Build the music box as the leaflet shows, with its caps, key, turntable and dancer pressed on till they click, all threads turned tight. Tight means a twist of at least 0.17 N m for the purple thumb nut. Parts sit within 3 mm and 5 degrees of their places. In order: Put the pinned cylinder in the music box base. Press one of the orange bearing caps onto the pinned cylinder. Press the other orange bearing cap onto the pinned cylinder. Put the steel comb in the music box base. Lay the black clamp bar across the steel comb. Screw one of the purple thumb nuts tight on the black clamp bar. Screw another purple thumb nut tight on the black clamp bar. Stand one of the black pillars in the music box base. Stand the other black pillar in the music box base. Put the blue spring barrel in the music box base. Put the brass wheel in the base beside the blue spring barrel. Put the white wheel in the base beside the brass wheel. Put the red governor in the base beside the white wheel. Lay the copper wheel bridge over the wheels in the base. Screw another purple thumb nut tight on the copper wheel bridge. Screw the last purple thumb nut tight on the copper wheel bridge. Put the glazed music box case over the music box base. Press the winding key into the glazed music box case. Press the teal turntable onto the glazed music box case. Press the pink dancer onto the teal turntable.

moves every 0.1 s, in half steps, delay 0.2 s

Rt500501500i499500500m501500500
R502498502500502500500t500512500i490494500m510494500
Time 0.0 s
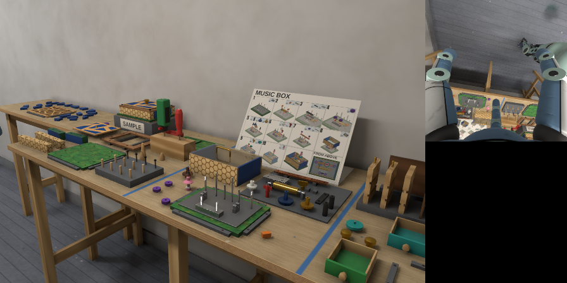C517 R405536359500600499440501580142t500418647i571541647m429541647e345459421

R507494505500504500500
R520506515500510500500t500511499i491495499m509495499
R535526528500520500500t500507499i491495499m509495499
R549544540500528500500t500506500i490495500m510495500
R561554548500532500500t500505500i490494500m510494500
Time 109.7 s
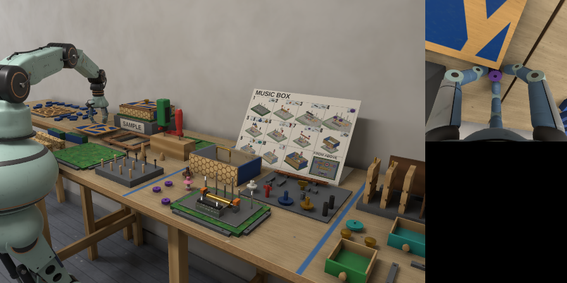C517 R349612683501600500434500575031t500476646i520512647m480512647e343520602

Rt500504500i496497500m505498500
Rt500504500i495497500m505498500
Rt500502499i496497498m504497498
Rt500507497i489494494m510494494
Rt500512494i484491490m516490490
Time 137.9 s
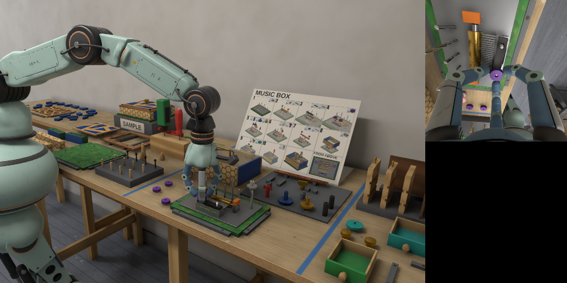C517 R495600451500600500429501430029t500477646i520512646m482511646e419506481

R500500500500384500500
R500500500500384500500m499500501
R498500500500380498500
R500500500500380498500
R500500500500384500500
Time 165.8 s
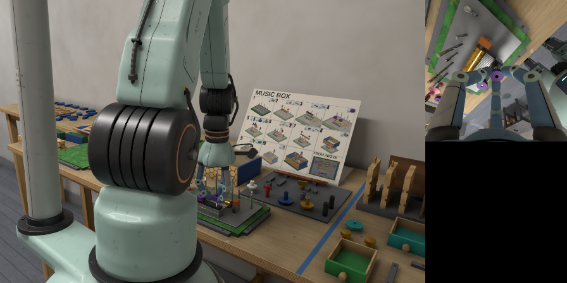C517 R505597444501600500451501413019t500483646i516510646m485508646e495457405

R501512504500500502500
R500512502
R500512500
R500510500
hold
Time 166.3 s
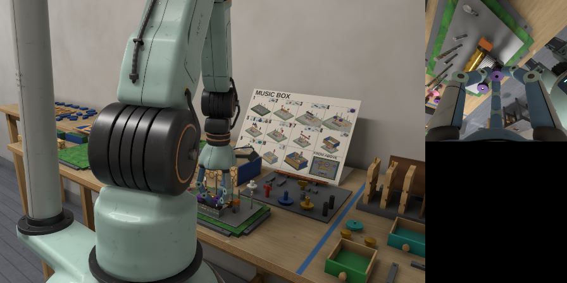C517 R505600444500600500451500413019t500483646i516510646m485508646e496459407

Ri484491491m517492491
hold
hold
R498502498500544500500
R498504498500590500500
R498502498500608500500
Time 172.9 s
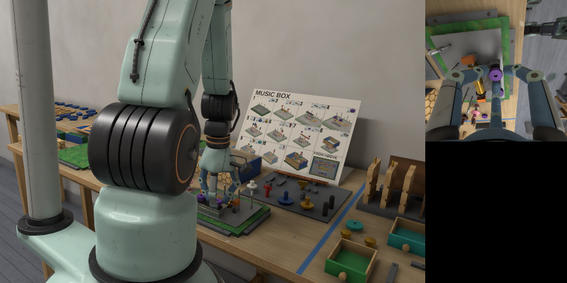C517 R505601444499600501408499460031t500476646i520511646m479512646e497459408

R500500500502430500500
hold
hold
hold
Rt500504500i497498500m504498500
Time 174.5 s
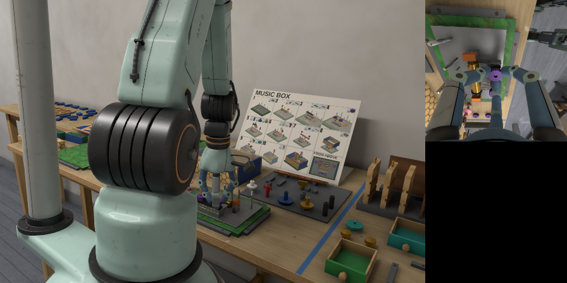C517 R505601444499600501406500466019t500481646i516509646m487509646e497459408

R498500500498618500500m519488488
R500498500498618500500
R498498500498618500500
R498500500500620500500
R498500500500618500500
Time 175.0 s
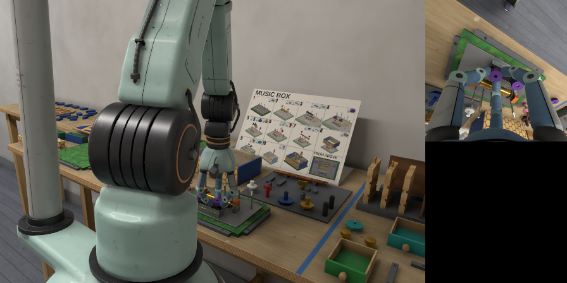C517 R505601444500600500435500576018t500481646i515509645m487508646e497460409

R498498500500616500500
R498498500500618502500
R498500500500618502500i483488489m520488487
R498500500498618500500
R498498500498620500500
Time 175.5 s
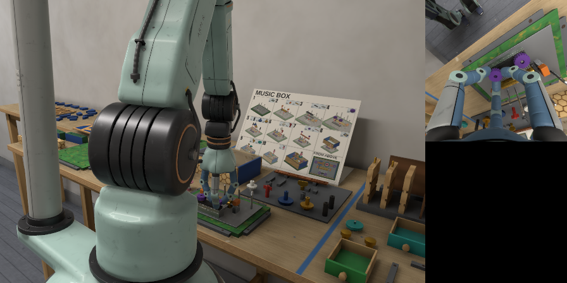C517 R505601444499600501526499597019t500481646i514509645m486508646e497459408

R498498500500618500500
R498498500500618500500
R498498502500620500500
R498498502500618500500
R498498502500618500500
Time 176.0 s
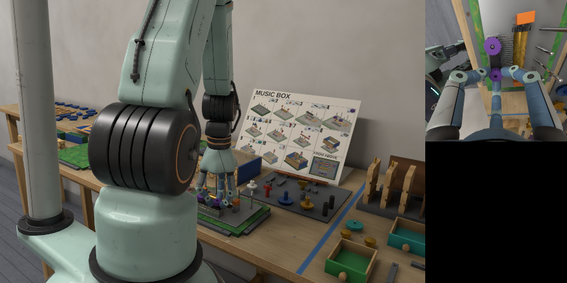C517 R505601444499600500600500509019t500482646i515509646m487509646e497460408

R498498502500620500500
R498498502500618500500
R498498502500620500500
R500498502500616500500
R500498502498608500500
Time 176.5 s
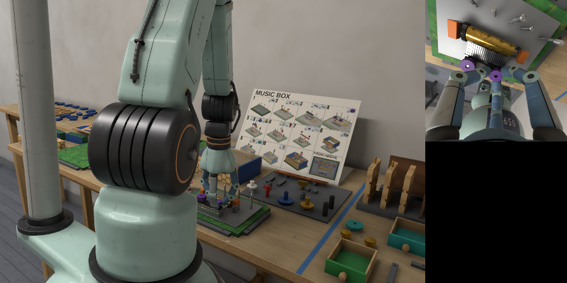C517 R505601443499600500562501422019t500482646i515509646m487509646e497459408

R500498502500570500500
hold
hold
hold
Rt500509496i490494495m510493495
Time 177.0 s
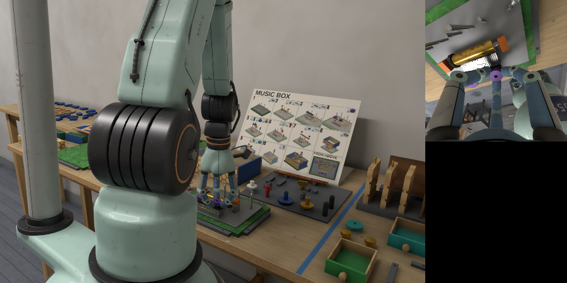C517 R505601444499600501504501400019t500482646i515509646m487509646e497459408

R500498500500498500500t500499500i499500500m501500500
Rt500498500i502501500m498501500
R500500500500490500500t500496500i503502500m497502500
R502500500500448500500m497501499
R502498500500406500500
R500498500500386500500i501500500
R500500502502384500500i501500500m497501500
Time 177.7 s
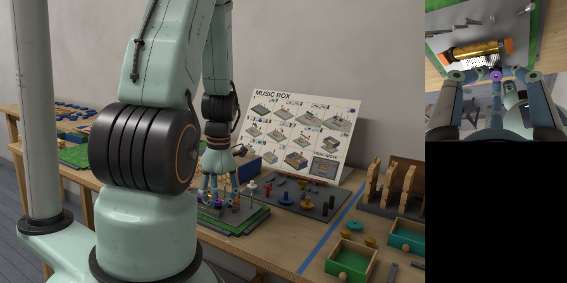C517 R505601444499600501530501405027t500477646i519511646m484511646e497459408

R502500502502382500500t500499500i501500500
R502500500500384500500i501501500m497501500
R500500500500382500500m498500500
R500500502502382500500i501501500
R500500502502382500500m499500501
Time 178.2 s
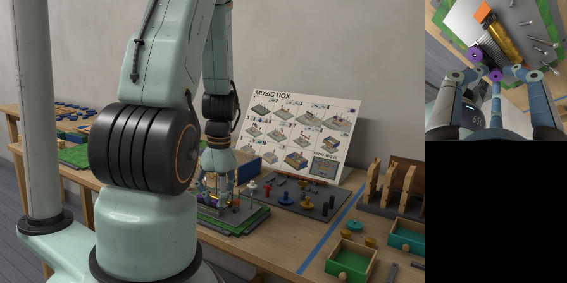C517 R505601444499600500598501482030t500476646i520512646m481512646e497459408

R500500502502380500500
R500500502500382500500
R500500500500384500500
R498500500500382500500
R498500500502382500500
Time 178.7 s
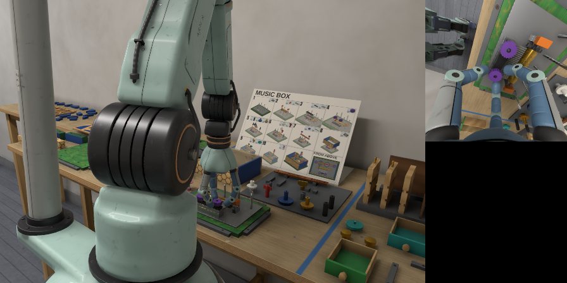C517 R505601444500600500560500580032t500476646i521512646m479512647e497459408

R498500500502380500500
R500500500500382500500
R500500500500382500500
R498500500500382500500
R498500500500382500500
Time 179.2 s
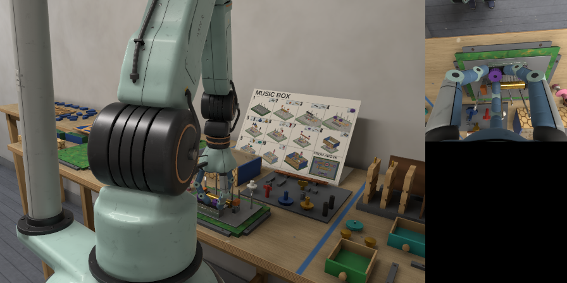C517 R505601444499600501457499590032t500476646i521512646m479512647e497459408

R500500500502384500500
R500500500502382500500
R500500498500382500500
R500500498500382500500
R500500498502382500500
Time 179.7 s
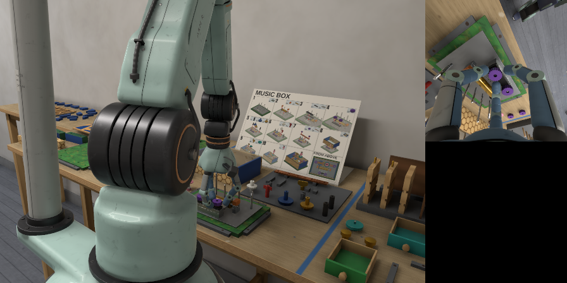C517 R505601444499600501400499502032t500476646i521512646m479512647e497459408

R500500498502382500500
R500500500502392500500
R500502500500430500500
R500502500500474500500
R500500500
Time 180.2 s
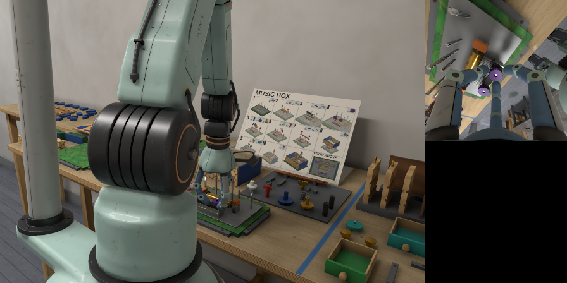C517 R505601444499600501447500415032t500476646i521512646m479512647e497459408

hold
Rt500504501i497498501m505497500
R500500500500502500500
Rt500505500i496498500m505497500
R500500500500502500500t500506500i495497500m505497500
R500500500500504500500t500501500i495497500m505497500
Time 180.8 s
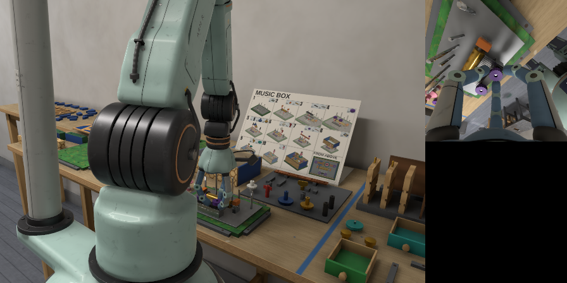C517 R505601444499600501451500413025t500479647i518511647m483510647e497459408

Rt500500499i499499499m503498499
R500500500500510500500t500508496i491495495m509495495
R500500500500550500500t500516493i484490490m516491490
R500500500498592500500t500518492i481489489m518489488
R500500500498614500500t500515494i483491491m515490491
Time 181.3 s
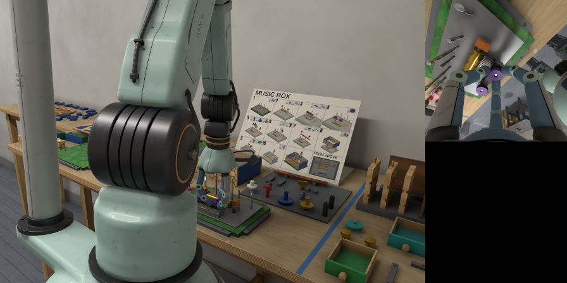C517 R505601444499600501447500415021t500480647i517510647m486508647e497459408

R500500500498618500500t500516492i481490489m517489489
R500498500500618500500t500517492i479489488m518488488
R498498500500618500500t500518491i479488487m519487487
R498500498498618500500
R498500500498620500500
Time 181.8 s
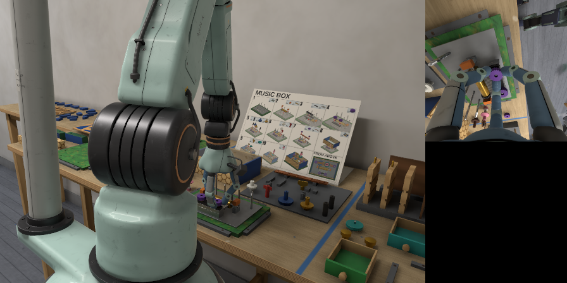C517 R505601444499600501400499498019t500482647i516509646m487508646e497459409

R498498500498618500500
R498498500500616500500
R498498500500618500500
R498498500500618502500
R498498500500618502500
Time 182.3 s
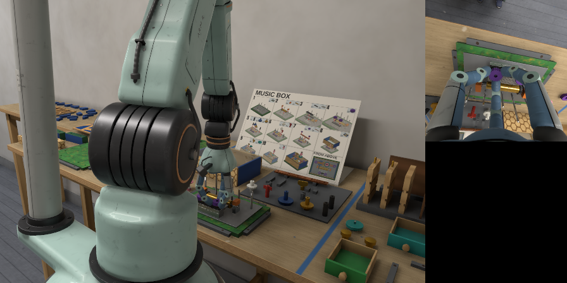C517 R505601444500600501452499588018t500481647i515509646m486507646e497460409

R498498500500620500500
R498498500498618500500
R498498502500618500500
R498498502500618500500t500518491i481487488m521487487
R498498502500618500500
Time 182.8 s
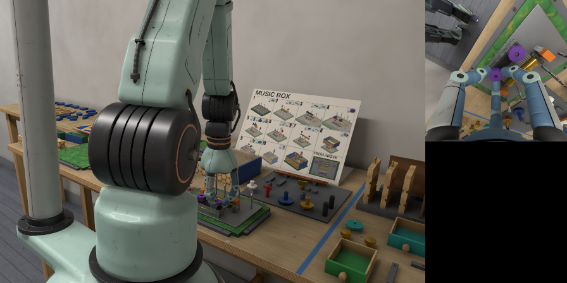C517 R505601444500600500556500583019t500482647i515510646m486508646e497460409

R498498502500616500500
R500498500500618500500
R500498500500620500500
R498498502500618500500
R500498502500618500500
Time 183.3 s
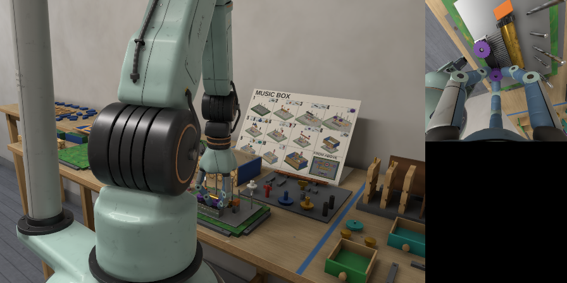C517 R505601444499600500597501477018t500482647i515509646m486508646e497460408

R500498502500618500500
R500498502498618500500
R500498500498610500500
R500498500500570500500
hold
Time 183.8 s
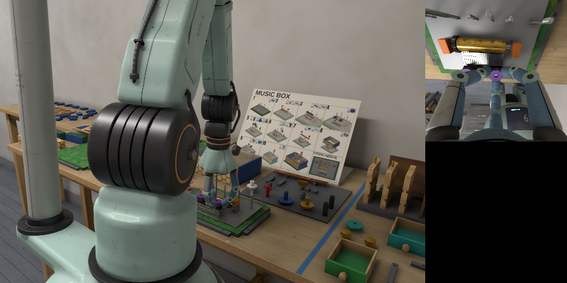C517 R505601444499600500524500403019t500482647i515509646m486508646e497460409

Rt500516492i484488490m517489489
Rt500514494i486489492m515490491
Rt500511495i488491493m512492493
Rt500504498i496497498m504497498
R500500502t500499500i500501500m499500500
R500500502500498500500t500497500i502502500m497501500
R500500502500488500500t500495500i504502500m496502500
R500500500500450500500t500495499i505502499m494503499
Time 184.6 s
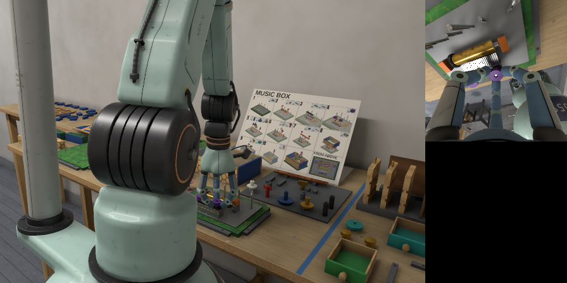C517 R505601444499600501504501400021t500481647i517510647m485509647e497459408

R500498500500408500500t500497500m495503500
R500498500500386500500i501500500m497502500
R500500500502382500500
R500500500502380500500t500501500
R502500500502382500500
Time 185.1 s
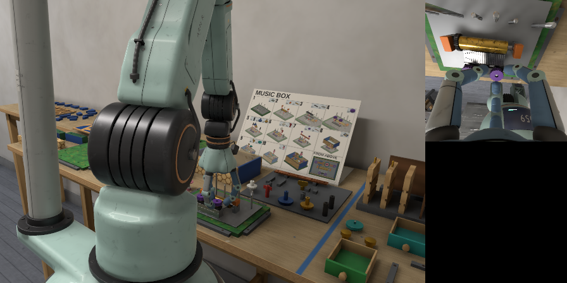C517 R505601444499600500558501419033t500475647i521512646m479512646e497459408

R500500500500382500500
R500500500500382500500
R500500500502382500500
R500500500502382500500
R500500500500384500500
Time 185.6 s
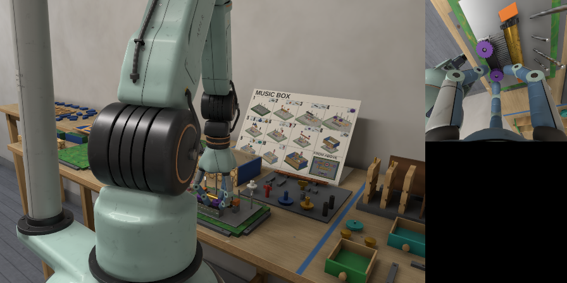C517 R505601444500600500599500516032t500476647i521512647m479512646e497459408

R500500500500382500500
R500500500500382500500
R500500500500382500500
R500500500502382500500
R500500500502382500500
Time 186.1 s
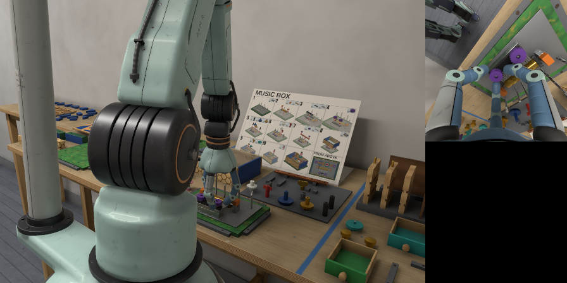C517 R505601444500600500521500598032t500476647i521512647m479512646e497459408

R500500500500382500500
R500500500500382500500
R500500500500382500500
R500500500500382500500
R500500500500380500500
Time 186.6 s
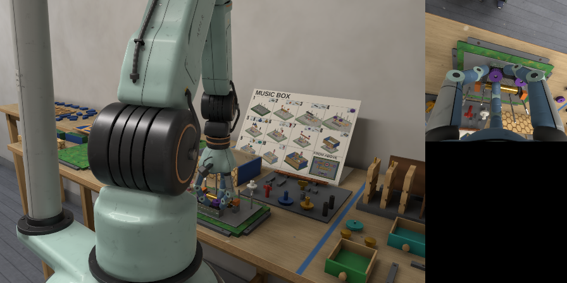C517 R505601444499600501430499571032t500476647i521512647m479512646e497459408

R500500502502380500500
R500500502502380500500
R500500500502382500500
R500500498500382500500
R500502500500390500500
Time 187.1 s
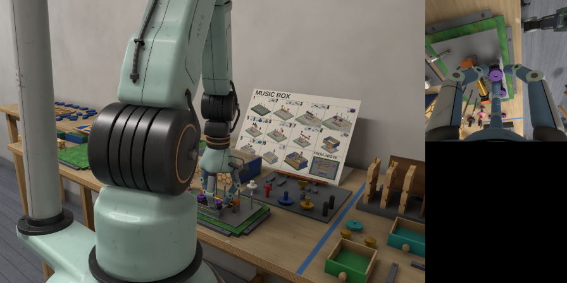C517 R505601444499600501409500459032t500476647i521512647m479512646e497459408

R500502500500430500500
R500500500502474500500
hold
hold
R500500500498502500500t500506500i496498500m504498500
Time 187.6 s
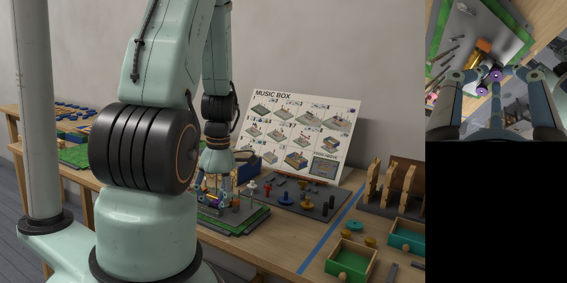C517 R505601444499600501451500413032t500476647i521512647m479512646e497460409

R500500500498504500500
Rt500506500i496498500m504498500
R500500500500502500500t500501500i496497500m504497500
R500500498500502500500i500499500m504497500
R500500498500510500500t500500499m504497500
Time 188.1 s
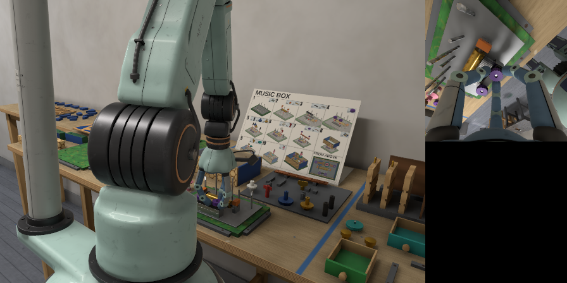C517 R505601444499600500450500414024t500481647i517510647m482510647e497460409

R500500500500548500500t500507497i494497497m505497497
R500500500500586500500t500516493i483491491m515492491
R500500500500604500500t500521490i476487486m521487486
R500500500498610500500t500522489i475486484m523485484
R500500500498610500500t500523488i473485482m525483482
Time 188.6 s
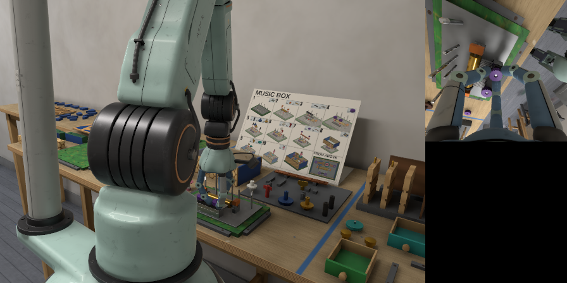C517 R505601444499600501424500435020t500481647i516509646m485509646e497459409

R500500500500610500500t500524487i473485481m526482480
R500498500500608500500
R500498500498608500500
R500500500498610500500
R500500500498612500500
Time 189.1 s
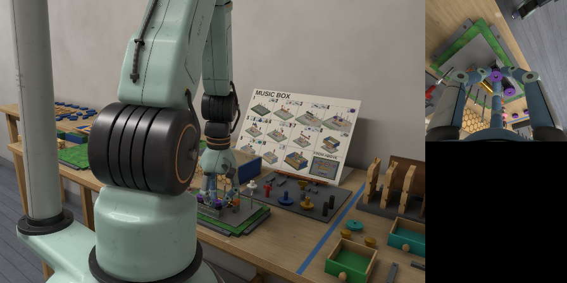C517 R505601444499600501405499530018t500483646i515508646m486510646e497460408

R500498500500610500500
R500498500500608500500
R500498498500608500500
R500498498500608500500
R500498498498610500500i473484481m525481480
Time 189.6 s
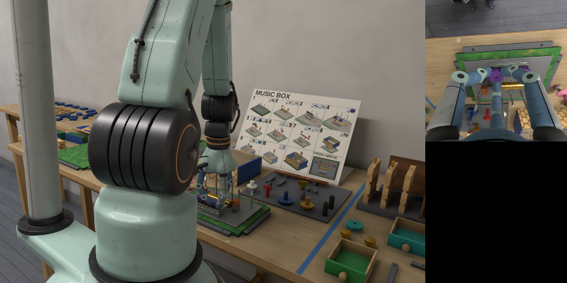C517 R505601444500600501476499597018t500483646i515508646m486510646e497460409

R498498498498608500500
R498498500500610500500
R500498498500610500500
R500498498500610500500
R498498500500608500500
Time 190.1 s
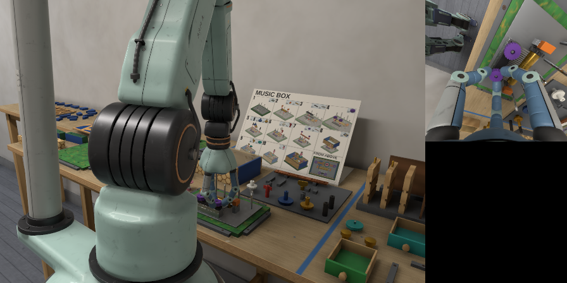C517 R505601444500600500569500572018t500483646i515508646m486510646e497460409

R498498500500610500500i470487481m524480481
R498498500500604500500
R500498500500566500500i469490480m522478481
R500498502500524500500
Ri468492480m520475481
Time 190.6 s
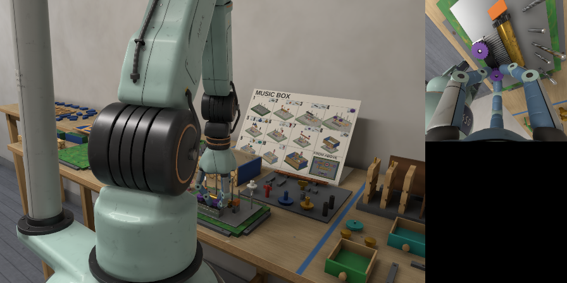C517 R505601444499600501597501475018t500483646i518504646m488512645e497460408

hold
R498498500498506500500
R498498500498536500500i468492480m520474481
R500498498500564500500
R500498498500550500500i468494480m519472480
